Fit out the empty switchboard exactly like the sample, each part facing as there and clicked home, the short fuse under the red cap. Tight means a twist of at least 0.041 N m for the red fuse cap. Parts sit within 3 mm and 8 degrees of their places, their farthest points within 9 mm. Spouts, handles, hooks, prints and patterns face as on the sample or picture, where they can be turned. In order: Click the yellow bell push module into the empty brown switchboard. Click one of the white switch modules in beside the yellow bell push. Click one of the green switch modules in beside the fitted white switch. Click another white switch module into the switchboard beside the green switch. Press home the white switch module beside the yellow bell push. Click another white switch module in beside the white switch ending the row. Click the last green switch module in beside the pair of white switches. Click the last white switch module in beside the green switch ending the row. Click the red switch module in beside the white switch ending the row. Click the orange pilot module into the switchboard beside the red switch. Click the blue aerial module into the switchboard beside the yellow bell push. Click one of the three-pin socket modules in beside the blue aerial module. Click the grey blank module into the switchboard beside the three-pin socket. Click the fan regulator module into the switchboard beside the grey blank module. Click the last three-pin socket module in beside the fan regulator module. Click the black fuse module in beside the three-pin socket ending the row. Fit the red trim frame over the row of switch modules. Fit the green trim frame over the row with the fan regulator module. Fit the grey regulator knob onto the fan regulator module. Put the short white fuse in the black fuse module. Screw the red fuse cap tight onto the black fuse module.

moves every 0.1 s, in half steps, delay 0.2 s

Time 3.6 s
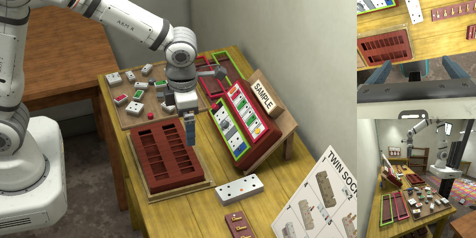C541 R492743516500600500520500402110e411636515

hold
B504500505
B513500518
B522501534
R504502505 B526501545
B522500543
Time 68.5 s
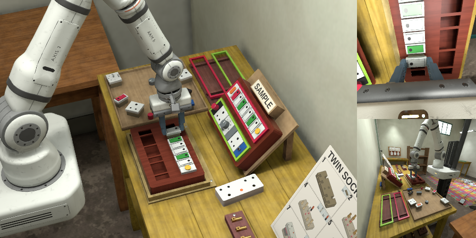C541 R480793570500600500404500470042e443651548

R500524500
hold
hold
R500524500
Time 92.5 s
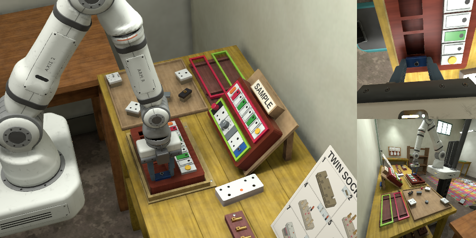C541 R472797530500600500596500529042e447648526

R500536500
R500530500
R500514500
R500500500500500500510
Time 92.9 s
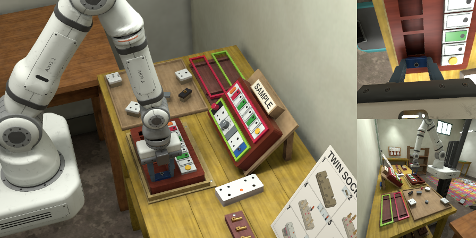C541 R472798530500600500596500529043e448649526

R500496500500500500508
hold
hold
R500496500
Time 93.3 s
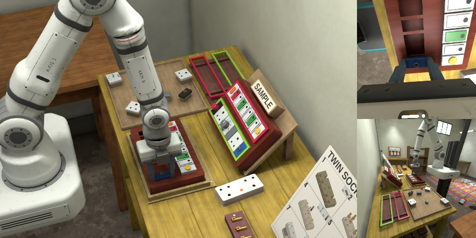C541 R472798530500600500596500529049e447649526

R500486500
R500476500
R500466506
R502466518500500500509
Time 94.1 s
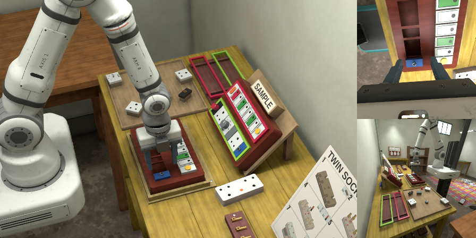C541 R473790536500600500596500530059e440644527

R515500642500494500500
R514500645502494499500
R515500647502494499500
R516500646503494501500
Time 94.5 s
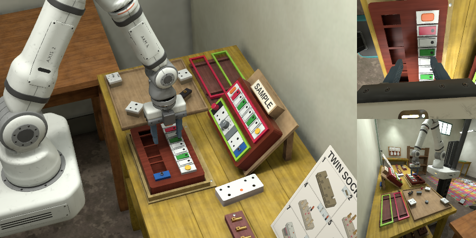C541 R476790563500600499594501533059e440647542

R516500646502494499500
R516500644502494499500
R516498644502494499500
R516498644
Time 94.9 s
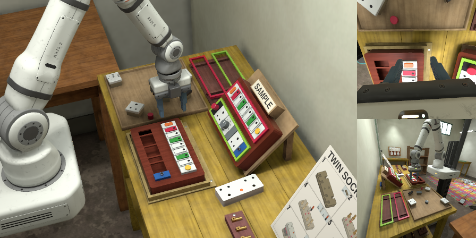C541 R480790592500600499593500537059e440653556

R516500646501496502500
R516500644501494502500
R516502644502494499500
R514506639502494499500
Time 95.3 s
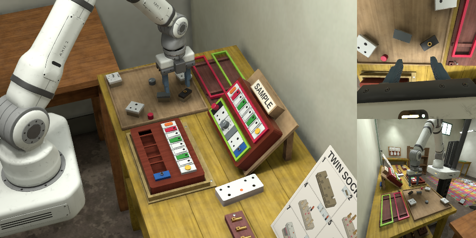C541 R483790621499600499591501540059e440662571

R512520620502494499500
R512532595
R508532556
R504524524
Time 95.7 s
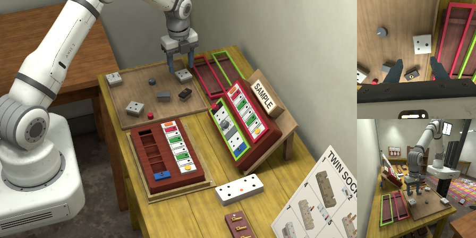C541 R486793646499600499590501544059e442676585

hold
hold
hold
R500500500
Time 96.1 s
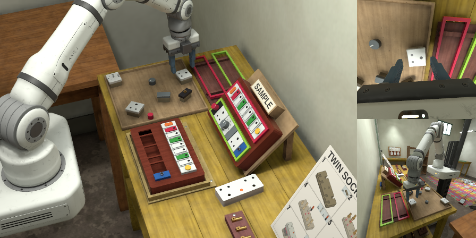C541 R487797651500600500590501544059e443684589

hold
R500506500
R500518500
R502526499500498500500
R502526499
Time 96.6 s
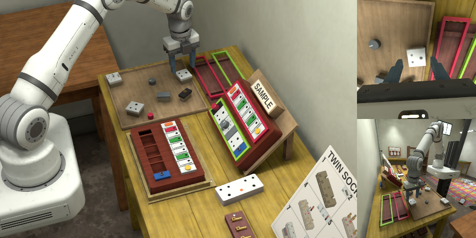C541 R487798651500600500590500544059e443684589

R500520500
R498512501
R500506500500500500460
R500502500500500500460
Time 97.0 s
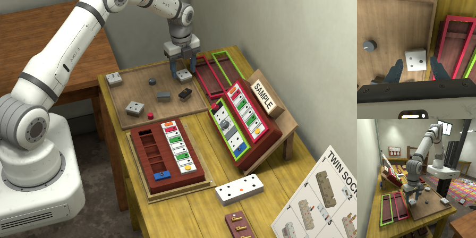C541 R487802651500600500589500545059e444687591

R499500498500500500460
R500500500500500500460
R500500500500500500460
R500500500500500500490
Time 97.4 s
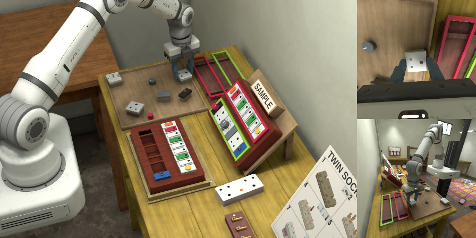C541 R487803651500600500589500545043e444687591

R500492500500500500490
R500480500500500500490
R500454500
R499424498
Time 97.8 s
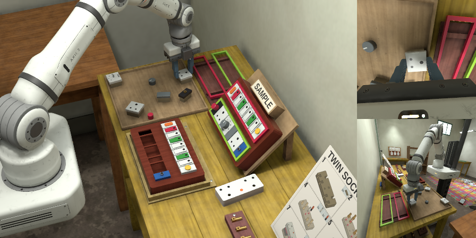C541 R487802651499600500589501545043e444687591

R498414486
R495428466500502500500
R490456432500504500500
R485480397500504500500
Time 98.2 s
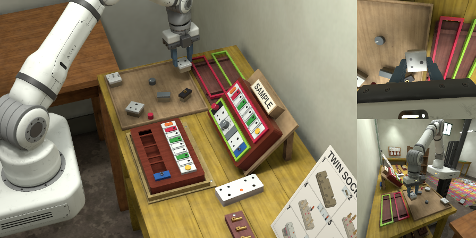C541 R487789650500600500589500545043e442680587

R480494370498506501500
R481500359498506501500
R480500357498506501500
R480500357500506500500
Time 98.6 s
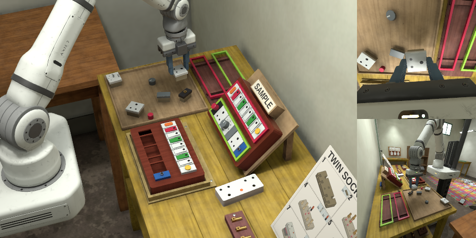C541 R484785629500600500591500542043e439666576

R479500358500506500500
R479500358498506501500
R479500359498506501500
R481500359498506501500
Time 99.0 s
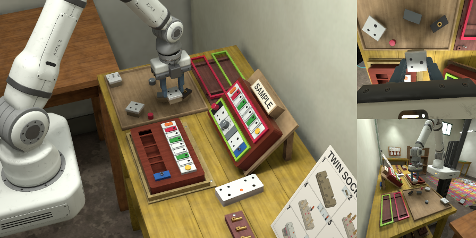C541 R479785601500600501592500538043e437654562

R480500357498506501500
R480500357498506501500
R480500357497506499500
R481500359497506499500
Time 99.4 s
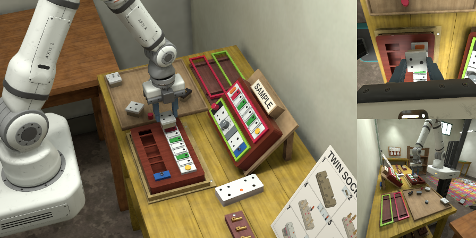C541 R475785572499600501594500534043e435646548

R483506371
R485516391498504501500
R492522425
R498520461
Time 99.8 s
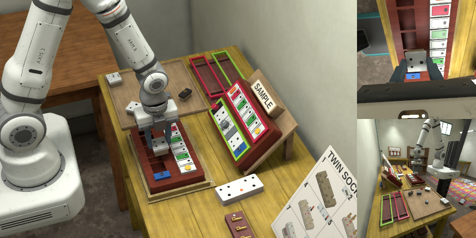C541 R471785546500600500595500531043e433642534

R503512489
R502504499
hold
R500500500
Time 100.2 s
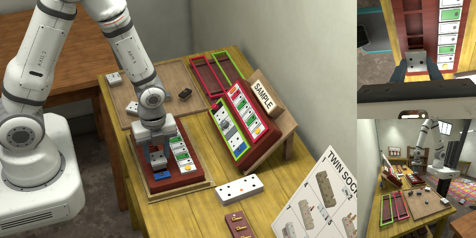C541 R470789538500600500595500530043e437643530

hold
hold
R500506500
R500514500
R502518499
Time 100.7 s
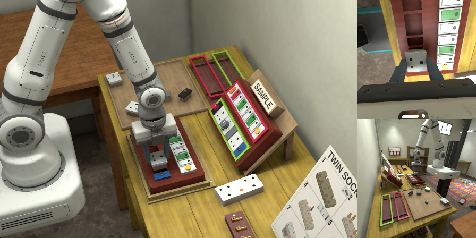C541 R470789538500600500595500530043e437643530

R502516499
R500518500
R500522500
R500530500
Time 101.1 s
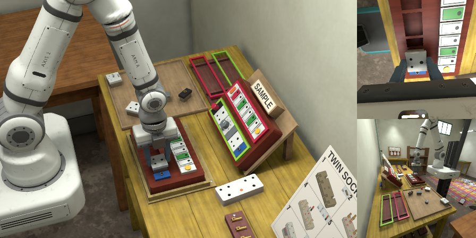C541 R470792538500600500595501530043e440645531

R500532500
R500522500
hold
hold
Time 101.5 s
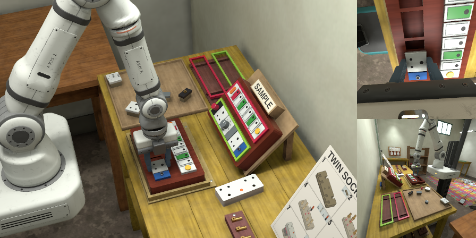C541 R470797538500600500595501530043e446648532

R500522500
R500532500
R500536500
R500530500
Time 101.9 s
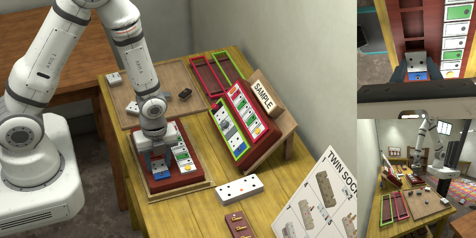C541 R470797538500600500595500530043e446648532

R503502501500500500500
hold
hold
hold
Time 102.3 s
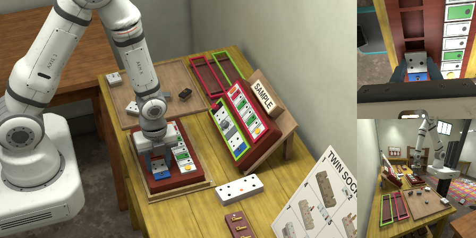C541 R470798538500600500595500530043e446649532

hold
R504500501
R504498501501500502510
R504498501501500502508
hold
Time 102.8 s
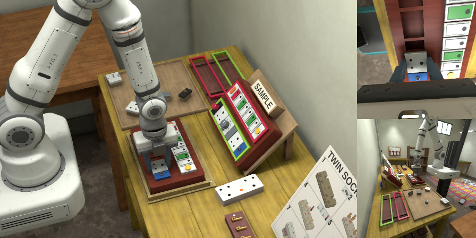C541 R470798538500600500595500530043e446649532

hold
R498498501
R498488501
R498476501
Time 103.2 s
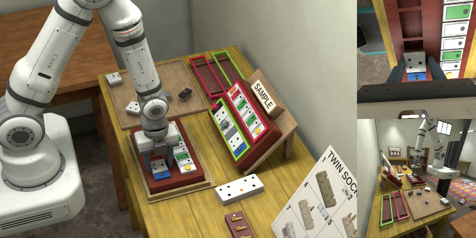C541 R470798538499600500595501530051e446649532

R499466504
R499464515500502500509
R501476548500506500500
R500490582500510500500
